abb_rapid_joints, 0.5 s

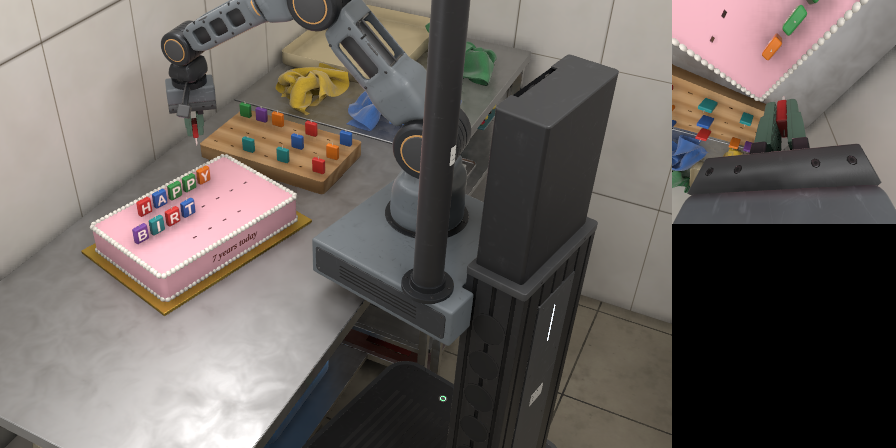R joints -14 37 86 0 57 52, 567 124 173, 1 0 -100, 61 79 0, 11. Torso joints 540. Base. Camera -642 1088 1082, 52 -60 -61, -76 -65 0
MoveAbsJ [-13.7,37.0,85.6,-0.1,57.0,51.6], vmax, fine, tool0;
g_MoveTo 11.1;
Set_torso [539.7];
Set_base [0.0,0.0,0.0];

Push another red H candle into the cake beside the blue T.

MoveAbsJ [-27.0,31.3,102.2,0.8,46.1,112.0], vmax, fine, tool0;
g_MoveTo 0.1;
